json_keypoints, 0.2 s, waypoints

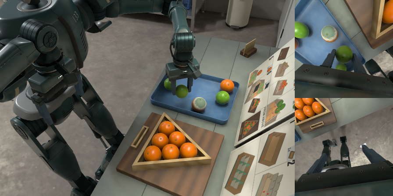R 261 -177 278, 0 0 -100, 0 -100 0, 110. L 423 214 86, 0 0 -100, -72 -70 0, 50. Base. Camera 730 -495 781, -40 61 -69, 86 51 -5
{"right": {"points": [260.7, -177.5, 398.2, 260.7, -112.4, 278.3, 260.6, -242.4, 278.1]}, "left": {"points": [423.1, 214.1, 206.5, 398.2, 190.1, 86.4, 448.2, 238.4, 86.5]}, "base": [0.0, 0.0, 0.000]}

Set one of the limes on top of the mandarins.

{"right": {"points": [260.7, -177.7, 398.1, 260.7, -112.5, 278.2, 260.6, -242.5, 278.1]}, "left": {"points": [434.5, 188.8, 248.5, 413.0, 163.1, 128.6, 454.0, 214.8, 128.3]}}
